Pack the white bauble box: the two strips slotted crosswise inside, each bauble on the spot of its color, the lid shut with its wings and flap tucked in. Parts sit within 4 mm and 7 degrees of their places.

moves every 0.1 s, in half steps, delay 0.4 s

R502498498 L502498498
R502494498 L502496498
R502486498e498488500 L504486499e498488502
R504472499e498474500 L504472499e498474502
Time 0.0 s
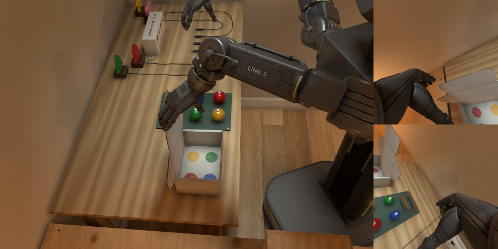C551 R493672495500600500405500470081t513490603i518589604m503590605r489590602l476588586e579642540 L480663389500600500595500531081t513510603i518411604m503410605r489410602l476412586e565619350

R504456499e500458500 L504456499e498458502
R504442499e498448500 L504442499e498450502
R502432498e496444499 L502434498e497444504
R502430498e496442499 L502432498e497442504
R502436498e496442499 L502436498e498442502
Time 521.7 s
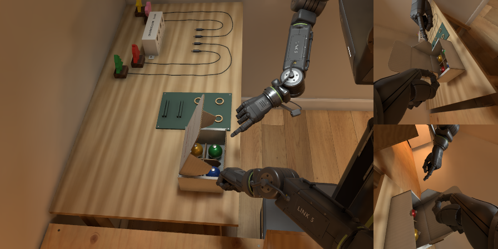C551 R519707412437577496449454427000t527566579i524592602m504534554r491532549l481531546e578658500 L505704356450585482531498405000t528434579i524407602m505466553r491468549l481469546e570633285

R507482525522456501500 L522486529513536510500
R506480527519458507500 L519486537515540512500
R504478531515460512500e469442536 L519484541515544512500
R504476533512464518500 L518484545516546512500
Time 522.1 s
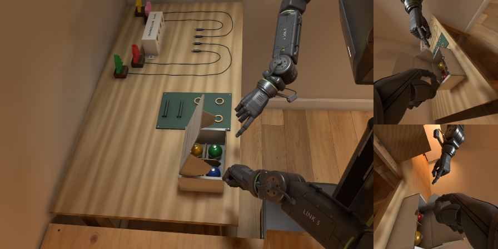C551 R519705415443582492466467412000t527566579i524592602m504534554r491532549l481531546e570650507 L509703359445583493518504402000t528434579i524407602m505466553r491468549l481469546e570630284

R504474533509466519500 L516484545516546512500
R504474531509466519500 L516484543516544512500
R502478527508472517500 L515486536513538510500
R503484523506476515500 L512488528509530507500
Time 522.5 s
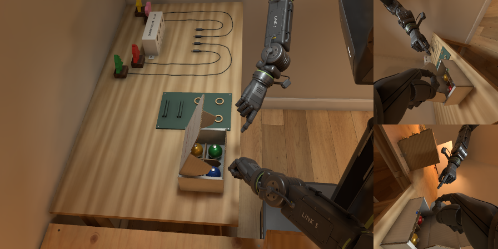C551 R520702419440579485491475403000t527566579i524592602m504534554r491532549l481531546e564641513 L512700367440579516491513401000t528434579i524407602m505466553r491468549l481469546e566627283

L508492517505520505500
hold
hold
R502498500
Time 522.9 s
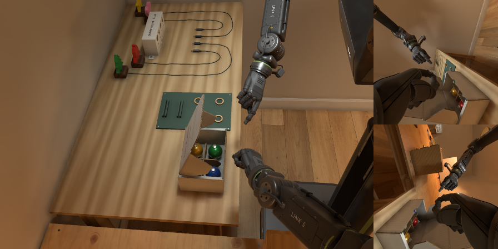C551 R520698423436574480507479402000t527566579i524592602m504534554r491532549l481531546e565635517 L513698372441574532472518406000t528434579i524407602m505466553r491468549l481469546e559625284

hold
hold
hold
hold
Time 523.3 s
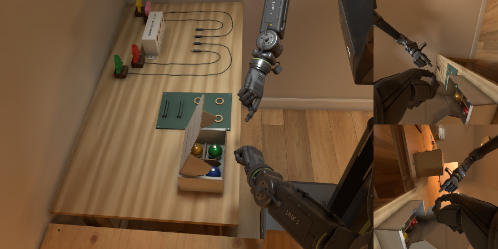C551 R520698424435573478510480403000t527566579i524592602m504534554r491532549l481531546e565634518 L514698374441573536468519407000t528434579i524407602m505466553r491468549l481469546e557624284

hold
R500500498
hold
hold
R502498500
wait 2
Rt500498502
Rt499486514i497500501m500500502
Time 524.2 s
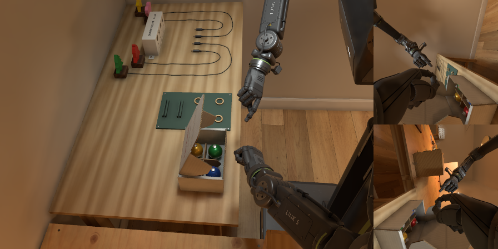C551 R520698424435573478510480403000t527566579i524592602m504534554r491532549l481531546e565634518 L514698374441573535468519407000t528434579i524407602m505466553r491468549l481469546e557624284

Rt495465525i493498502m501501504r500500501l501500501
Rt491444525i492497502m501501506r500500503
Rt489443513i493497501r500502505l501501503
Rt489455501i495498501m500501504
Rt493473495m500502503r500501503l500501502
hold
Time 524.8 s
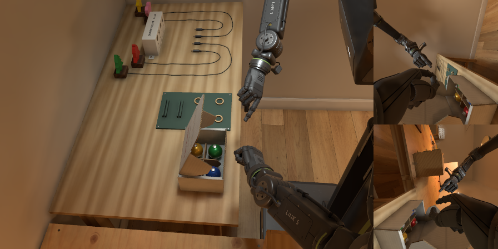C551 R520698424435573478510480403014t524537603i518591603m505535557r491532550l482531547e565634518 L514698374441573535468519407000t528434579i524407602m505466553r491468549l481469546e557624284

Rr500500501l500500501
Rm500500501
Lt499506507i498501501m500500501
Lt497523519i494502501m500499503r500500501
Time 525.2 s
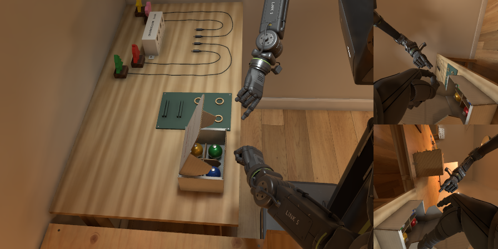C551 R520698424435573478510480403058t513492604i513589604m505536562r491533555l482532549e565634518 L514698374441573535468519407000t528434579i524407602m505466553r491468549l481469546e557624284

Lt492552527i492503502m500498506r500499503l501499501
Lt488561519i491503501m501499505r500498505l501499502
Lt488554507m500498506
Lt491534497r500499503
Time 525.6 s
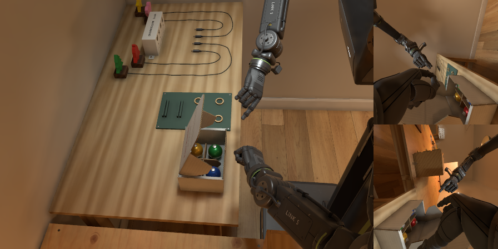C551 R520698424435573478510480403061t513489603i513589604m505536562r491533555l482532550e565634518 L514698374441573535468519407000t527440586i522408603m505466554r491468549l481469546e557624284

Ll500500501
Lr500500502
Ll501500501
hold
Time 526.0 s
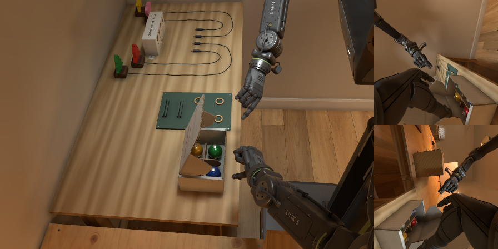C551 R520698424435573478510480403061t513489603i513589604m505536562r491533555l482532550e565634518 L514698374441573535468519407054t514504605i513411604m505464561r491467554l482468548e557624284

Ll501499501
hold
hold
Ll500500501
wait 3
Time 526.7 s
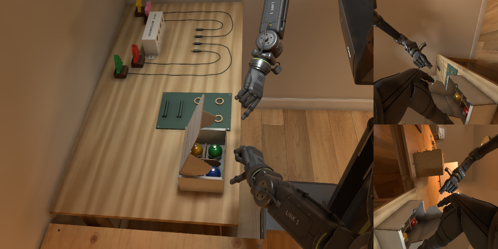C551 R520698424435573478510480403061t513489603i513589604m505536562r491533555l482532550e565634518 L514698374441573535468519407061t513510603i513411604m505464562r491467556l482467550e557624284

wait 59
R494502499t500511502i500490502 L494502503t500496501i499510501
R484504500t500516502i500484502 L485504506t500490501i499516501
R474508498t500516501i500484501 L477508509502500500500t500489501i500516501
R470508498t500512500i500489500 L472508512t500487500i500514500
R468508498t499511500i499490500 L472508512t500488500i500514501
R468508498t499513500i499489500 L472508510t500488500i500512500
R470508498t500506500i500490500 L472508510t500488500i500505500
R470508498t500503500i500494500 L472508510t500490500i500503500
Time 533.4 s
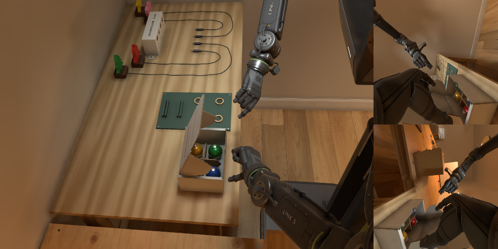C551 R516699423435573478510480403035t513506605i513572605m505536562r491533555l482532550e563634517 L511699375441573536468520407040t513499605i513429605m505464562r491467556l482467550e554625285

R472508498t500503500 L472508510t500501500i500504500r500500499
R472508498t500499500i500498500 L472508510t500496499i501511498m500500499r500499498l500500499
R472508498502500500500t501505499i501494499m500500499 L475508509t500497500i500501500m501500500r500499500l500499500
R474508498t500502500i500500499m500501500 L475506509t500493499i500504499r500499500l500500499
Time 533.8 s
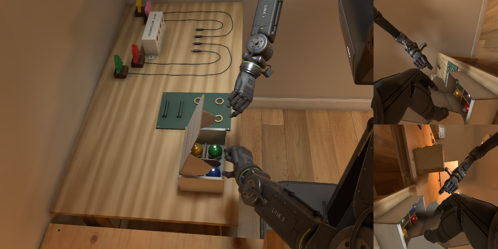C551 R511700423435573478510480403020t512516605i513560606m505536562r491533555l482532550e561635515 L506700376442573536468520407021t513485605i513439605m505464562r491467556l482467550e551627288

R474506498 L477506507t500498500i499495501m500500501r500500501l500500501
R476506499i499503500m500500501 L477506509
R476506499 L479506507
R478504499 L479504507
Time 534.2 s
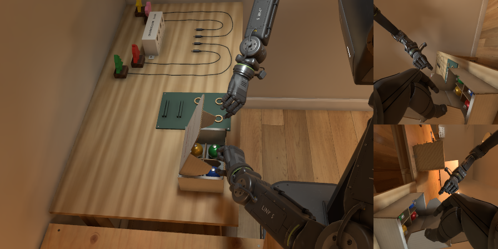C551 R507701423435573478510480403016t513518604i513557605m505536562r491533555l482532550e558636513 L502702378442573536468520407016t513482604i513444605m505464562r492466555l482467550e547628290

R480502499 L481504506
R482500498 L483502508
R484500498 L485500506
R486500498 L487498506
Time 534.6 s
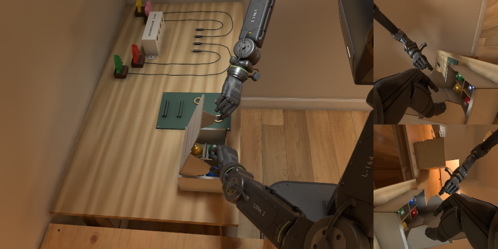C551 R502703422435573478511481402017t512519605i513560605m505537563r491533555l482532550e556636511 L497703379442573536468520407016t513481604i512441605m505464562r492466556l482467551e544629292

hold
R496500499 L496498503
hold
hold
